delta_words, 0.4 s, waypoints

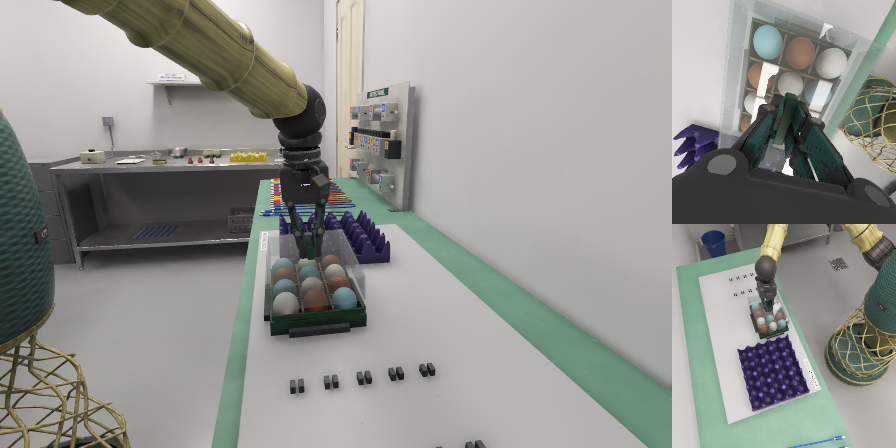R -49 225 601, 5 100 6, -99 6 -16, 13. Base. Camera 355, 0 30 95, 100 0 0

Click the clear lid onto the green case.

R left 1 down 10 near 3 tipaway 0 close 13 B500500500
